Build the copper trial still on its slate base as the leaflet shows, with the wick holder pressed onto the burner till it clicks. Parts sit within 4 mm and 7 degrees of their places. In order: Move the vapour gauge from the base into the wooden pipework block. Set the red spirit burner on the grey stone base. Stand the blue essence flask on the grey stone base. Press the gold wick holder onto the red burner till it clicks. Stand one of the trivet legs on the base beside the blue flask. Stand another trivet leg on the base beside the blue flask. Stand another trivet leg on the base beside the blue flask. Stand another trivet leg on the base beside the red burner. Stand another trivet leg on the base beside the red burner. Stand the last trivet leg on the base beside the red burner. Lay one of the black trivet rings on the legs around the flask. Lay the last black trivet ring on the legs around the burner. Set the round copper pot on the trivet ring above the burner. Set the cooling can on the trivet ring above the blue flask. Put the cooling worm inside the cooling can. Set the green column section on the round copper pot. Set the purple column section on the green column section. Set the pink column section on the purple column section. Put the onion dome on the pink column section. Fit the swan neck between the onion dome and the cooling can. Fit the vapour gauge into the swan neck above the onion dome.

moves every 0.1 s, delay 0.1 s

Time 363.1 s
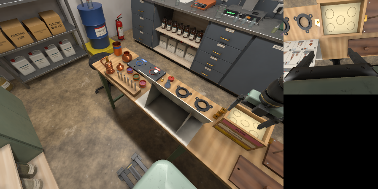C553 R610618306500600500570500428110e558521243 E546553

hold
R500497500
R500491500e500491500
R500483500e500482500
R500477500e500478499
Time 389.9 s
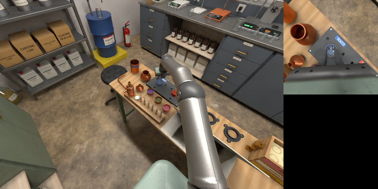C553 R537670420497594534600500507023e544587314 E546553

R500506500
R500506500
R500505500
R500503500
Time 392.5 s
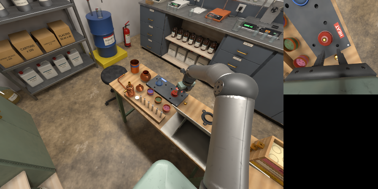C553 R574674381498600507593499536038e566566302 E546553

R522518476495495498500
R514516486497497499500
R506510494
hold
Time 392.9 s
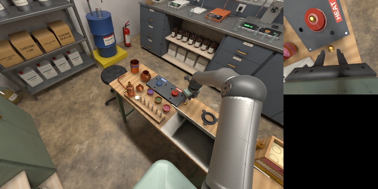C553 R583682372499600501591500542038e571567301 E546553

hold
hold
hold
R500507500499500499500
R500514500
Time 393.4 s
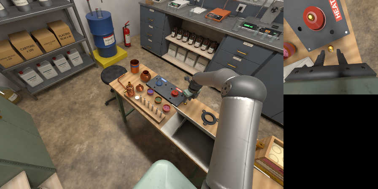C553 R583682372500600501591500541038e572567301 E546553

R500515500
R500512500
R500510500
R500509500
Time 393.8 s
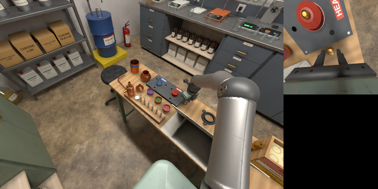C553 R583688372500600500591500541038e572571303 E546553

R500505500
hold
hold
R500500500500500500475
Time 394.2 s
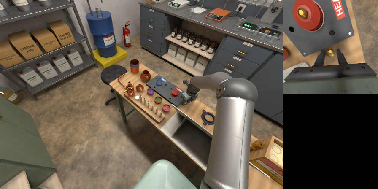C553 R583690372500600500591500541038e572572304 E546553

hold
hold
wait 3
R499488500
R498475502
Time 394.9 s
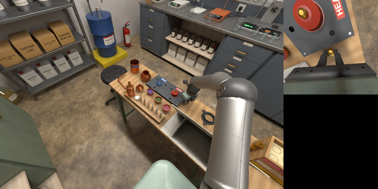C553 R583690372500600500591500541023e572572304 E546553

R494464506
R489459512
R481463520
R474474527
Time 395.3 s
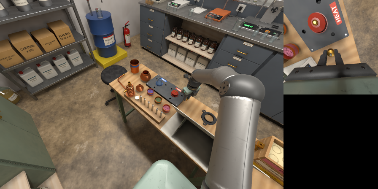C553 R581676375500600500591500542023e569565301 E546553

R470489532
R470501531
R478510523
R487514514
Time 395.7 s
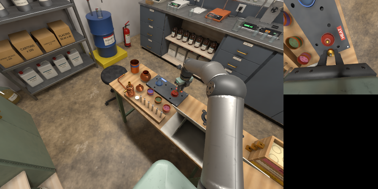C553 R568669387500600499591500542023e562571306 E546553

R495510506
R499503502
hold
R500500500
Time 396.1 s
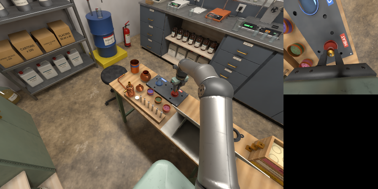C553 R565673391500600500591500541023e560577309 E546553

hold
hold
R500504500
R500507499
R500509499
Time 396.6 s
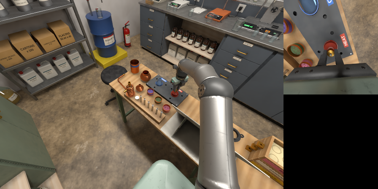C553 R565674391500600500591500541023e560577309 E546553

R500509500
R500510500
R500513500
R500516500
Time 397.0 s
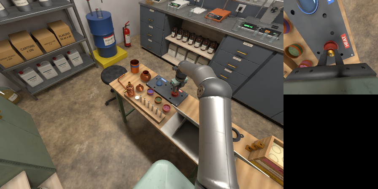C553 R565676391500600500591500541023e560578310 E546553

R500516500
R500515500
R500514500499500499500
R500510500
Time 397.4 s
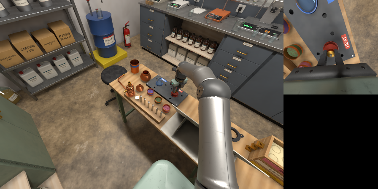C553 R565678392500600500591500542023e560580311 E546553

R500504500
R500500500
R500495500
hold
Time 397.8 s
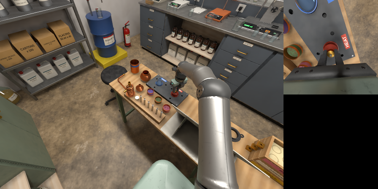C553 R565678391501600500591499542023e560579310 E546553

hold
R500499500
hold
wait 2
R500502500
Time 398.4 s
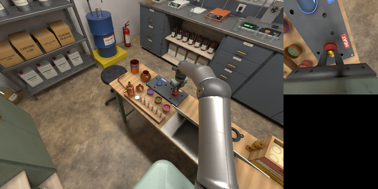C553 R565676391501600499591499542023e560578310 E546553

R500504500
R500504500
hold
hold
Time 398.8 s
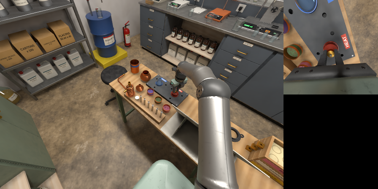C553 R565678391501600499591499542023e560579310 E546553

hold
hold
hold
R500501500
hold
hold
R500501500500500500510
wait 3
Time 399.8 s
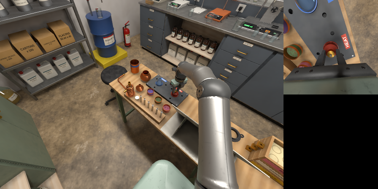C553 R565678391501600499591500542033e560579310 E546553

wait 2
R500488500
R498477500
R489474500503503500500
R478478500506505501500
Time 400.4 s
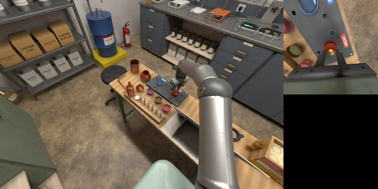C553 R564673391501600500591499542033e559576309 E546553

R466480497509508501500
R459482494511511501485
R457483490512512502500
R460486487513512502500
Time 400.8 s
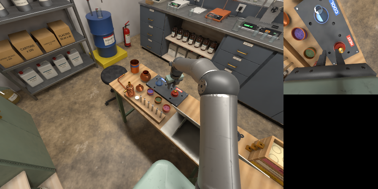C553 R551664390501599513595496530018e552563303 E546553

R465488483513512501500
R467489480513512501500
R470490476513512502500
R473491473513512502500
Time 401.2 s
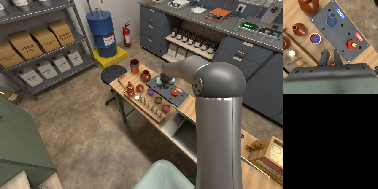C553 R535658383503595532599494510018e540548292 E546553

R475492470513512501500
R478493466513512501500
R482496464512511501500
R486498464510510501500
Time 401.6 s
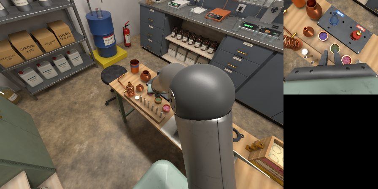C553 R523655367509585552599497489018e514538273 E546553

R490502468508508501500
R495507475506506501500
R499507486504504500500
R499503495
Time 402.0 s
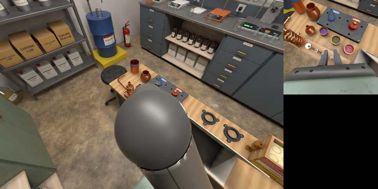C553 R519656355513580559598500478018e501539264 E546553

R499501499
hold
hold
R500502500
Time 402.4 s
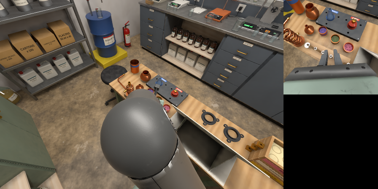C553 R519656354514579560597500477018e498540263 E546553

R500504500
R499505500
R499506500
R499506500
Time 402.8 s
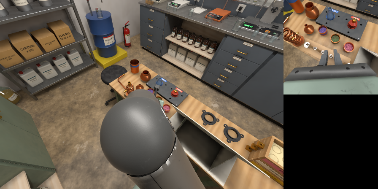C553 R519658354514579560597500477018e498541264 E546553

R500506500
R500506500
R500505500
R500505500
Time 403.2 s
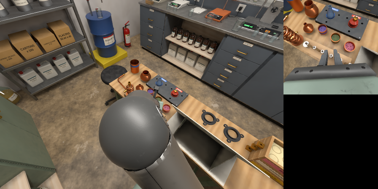C553 R519661354514579560597500477018e497543265 E546553

R500506500
R500506500
R500505500
R500505500
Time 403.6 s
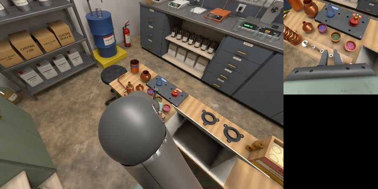C553 R519663354514579560597500477018e496544267 E546553

R499506500
R499506500
R500506500
R501505500
